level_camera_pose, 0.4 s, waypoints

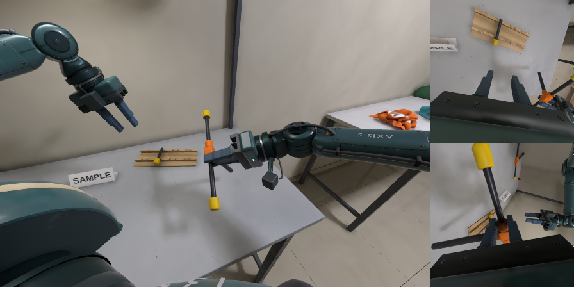R -11 264 291, -91 40 12, -41 -82 -39, 22. L -259 212 388, 29 95 13, 95 -31 9, 39. Base. Camera 448, 0 58 81, 100 0 0
R497566323409540512459418461022 L435553347529595513595469509039 B500500500

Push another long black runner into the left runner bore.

R499566322410542511459422453000 L425555345525596514595473516039
